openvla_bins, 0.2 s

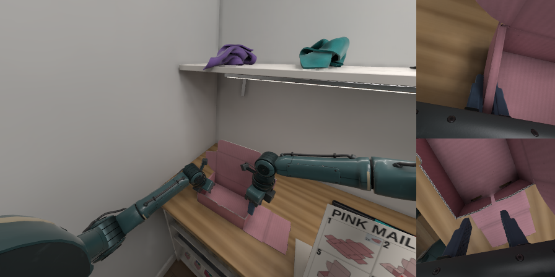R 177 257 526, -1 86 51, 73 -34 59, 48. L -4 245 696, 27 54 80, 82 30 -48, 9. Base. Head 19 31. Camera 592, 0 -86 -51

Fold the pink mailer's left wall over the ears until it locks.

118 135 116 128 153 144 113 110 130 125 128 128 128 0 128 128 128 128 128
